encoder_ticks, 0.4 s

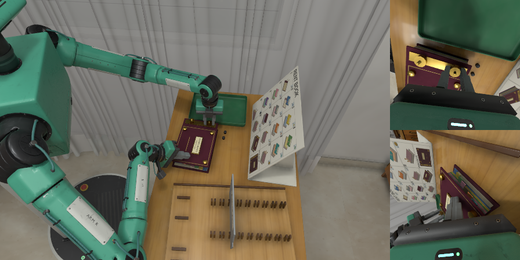R joints 37 40 -77 125 -9 -76 -14, 522 -110 65, 81 11 -57, -57 -8 -82, 0. L joints 55 9 -54 74 47 -103 120, 658 34 73, 0 0 -100, 95 -31 0, 24. Torso joints 673. Base. Camera 436 -737 1014, 12 61 -78, 97 -23 -3
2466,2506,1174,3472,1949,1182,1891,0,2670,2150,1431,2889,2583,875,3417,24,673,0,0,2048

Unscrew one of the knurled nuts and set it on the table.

2465,2506,1173,3470,1950,1183,1890,0,2651,2135,1469,2891,2549,858,3613,39,673,0,0,2048
